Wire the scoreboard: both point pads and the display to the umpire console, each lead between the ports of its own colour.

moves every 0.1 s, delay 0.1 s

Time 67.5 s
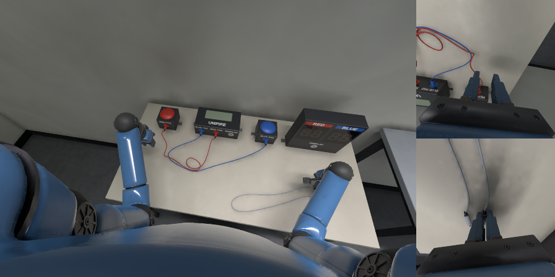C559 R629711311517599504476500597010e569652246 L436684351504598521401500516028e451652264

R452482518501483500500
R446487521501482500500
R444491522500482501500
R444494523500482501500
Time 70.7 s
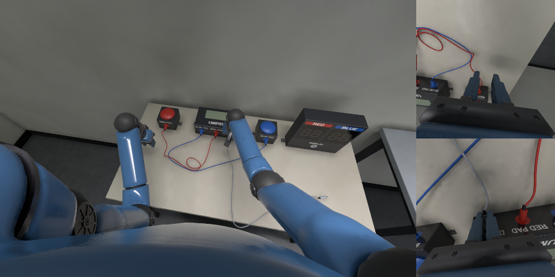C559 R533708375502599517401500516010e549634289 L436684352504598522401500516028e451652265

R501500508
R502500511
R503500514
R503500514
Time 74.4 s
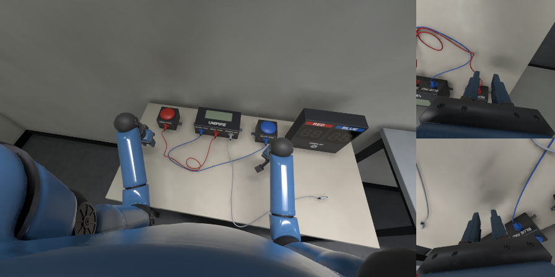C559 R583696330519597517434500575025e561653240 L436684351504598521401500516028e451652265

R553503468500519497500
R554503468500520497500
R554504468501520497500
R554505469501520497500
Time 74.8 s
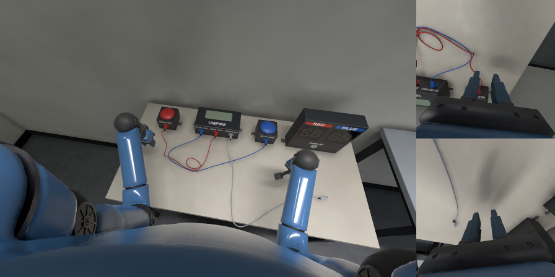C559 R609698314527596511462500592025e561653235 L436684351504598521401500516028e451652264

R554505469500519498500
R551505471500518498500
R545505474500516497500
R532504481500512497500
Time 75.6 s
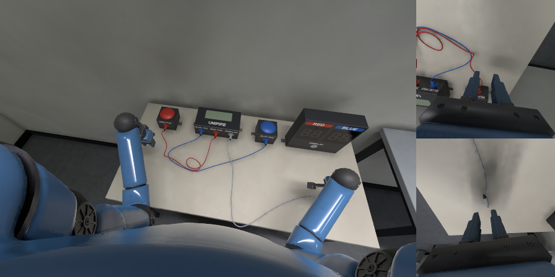C559 R636701298533595502495500600025e564653238 L436684351504598521401500516028e451652265

hold
R500501500
R500506501500498500500
R500514502500495500500
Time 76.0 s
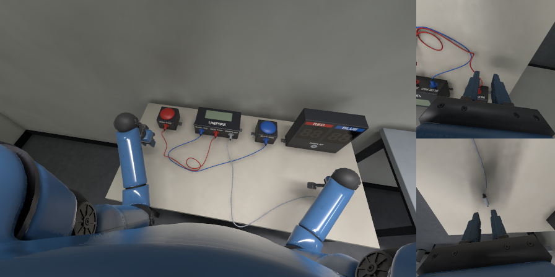C559 R636702299533594502494500600025e564653238 L436684351504598521401500516028e451652264

R500522502500492501500
R500526502500491500500
R500524501500494500500
R500519500
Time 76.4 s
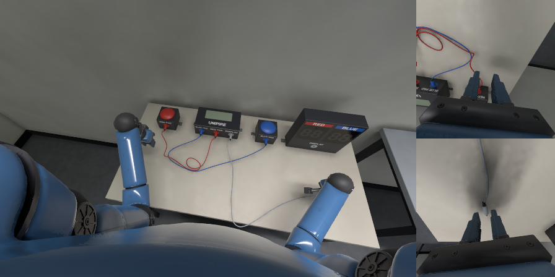C559 R636713299532595505483501598025e564653237 L436684351504598521401500516028e451652264

R500512500
R500506500
R500502500
hold
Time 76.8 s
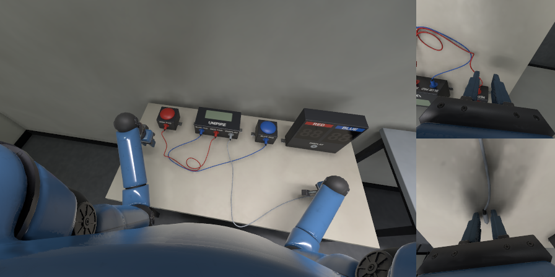C559 R636716299532595505482500598025e564653238 L436684351504598521401500516028e451652265

R500500500500500500475
hold
hold
hold
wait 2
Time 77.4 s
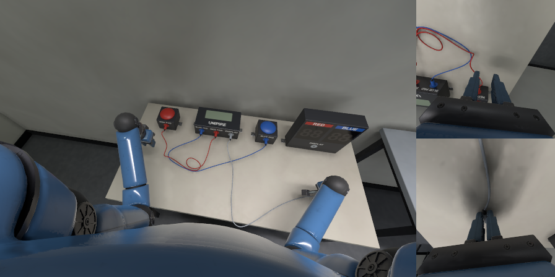C559 R636716299532595505482500598010e564653238 L436684351504598521401500516028e451652264

hold
hold
R500496500500499500500
R500490501500497500500
R500482505500492500500
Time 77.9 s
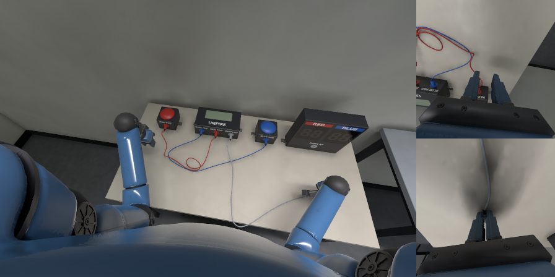C559 R636713300532595507479500598010e564653237 L436684351504598521401500516028e451652264

R500477509500486500500
R500476517500481500500
R500478525501477500500
R500486532501475500500
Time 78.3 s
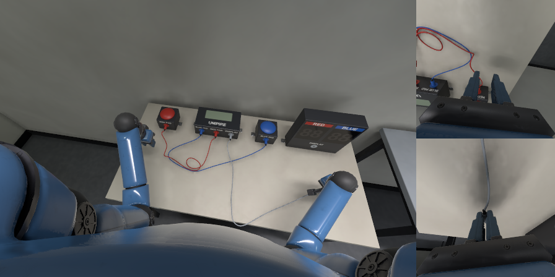C559 R636704307529595515454500589010e565653239 L436684351504598521401500516028e451652265

R501494536500475500500
R501499538500474500500
R501502539501473500500
R502504539501473500500
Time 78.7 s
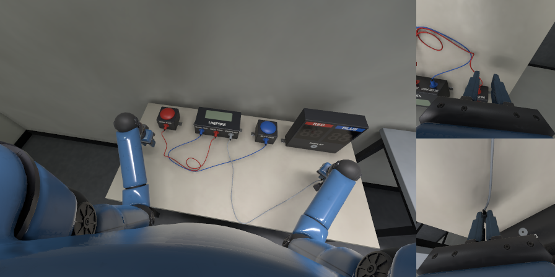C559 R636703324521594526423500563010e572651248 L436684351504598521401500516028e451652264

R502505539501474500500
R503506541500474500500
R504506542500475499500
R504505539501481500500
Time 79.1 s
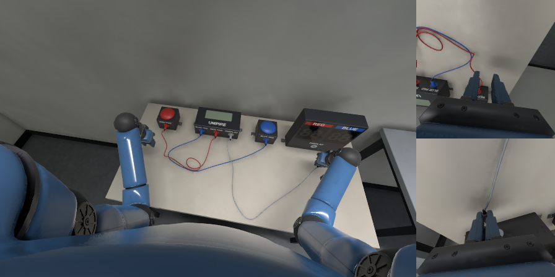C559 R638706342509594532404500528010e582646261 L436684351504598521401500516028e451652265

R504504535501487500500
R503501524500493500500
R501499513
R501499505
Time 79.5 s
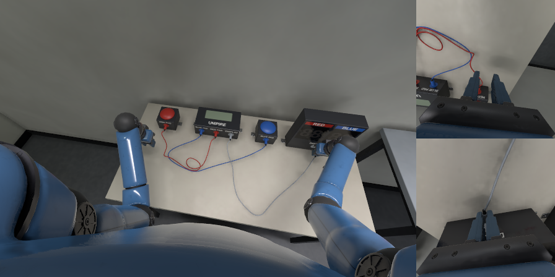C559 R639707353505594533401500516010e588640271 L436684351504598521401500516028e451652264

hold
R500500499
hold
hold
hold
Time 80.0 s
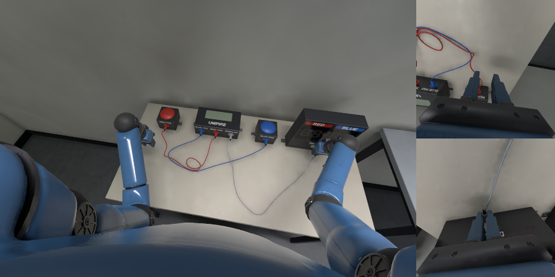C559 R639707354505594533401500516010e588640271 L436684351504598521401500516028e451652264

R500499503
R501499507
R501499508
R501499507
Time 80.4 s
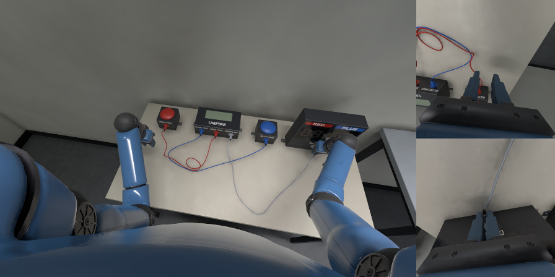C559 R639707356505594533401500516010e590639273 L436684351504598521401500516028e451652265

R501500506501499500500
R501500506
R501500505
R501500505
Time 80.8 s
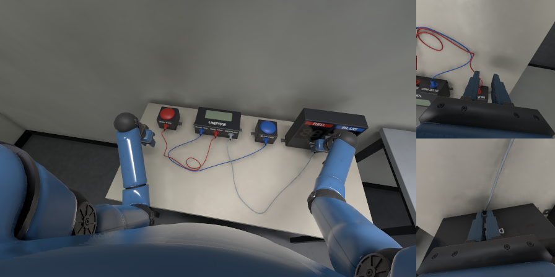C559 R640707358505594533401499515010e591638275 L436684352504598522401500516028e451652265

hold
hold
R501500507
R502500510
R502500512
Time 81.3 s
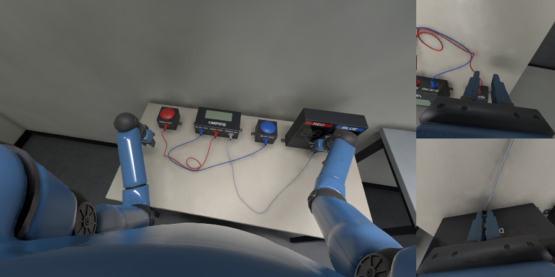C559 R640707359505594533401499515010e591637277 L436684352504598522401500516028e451652265

R502500512
hold
R503500511502500499500
hold
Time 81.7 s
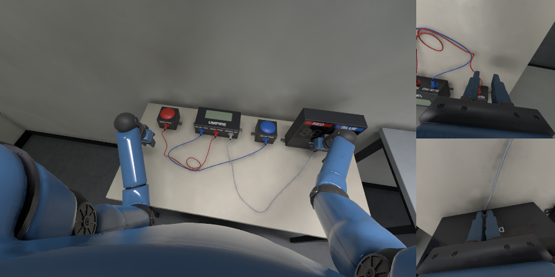C559 R640707360504595532401499516010e592635279 L436684352504598522401500516028e451652266

hold
R502500509
R501500506
R501500503
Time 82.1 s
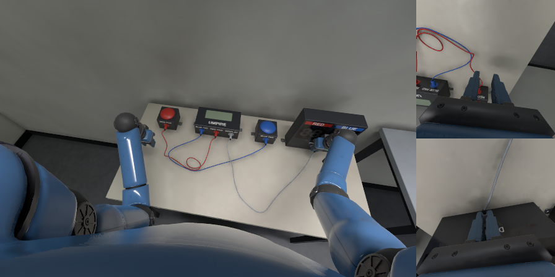C559 R640707359505595531401500516010e591636278 L436684352504598522401500516028e451652266

R500500501
R499499500
R499499499
hold
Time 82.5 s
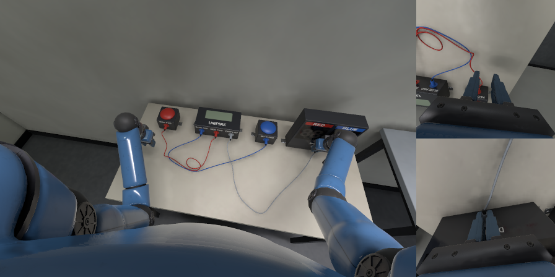C559 R640707358505594533401500516010e590637275 L436684351504598521401500516028e451652264

hold
R499499499500500500518
hold
hold
hold
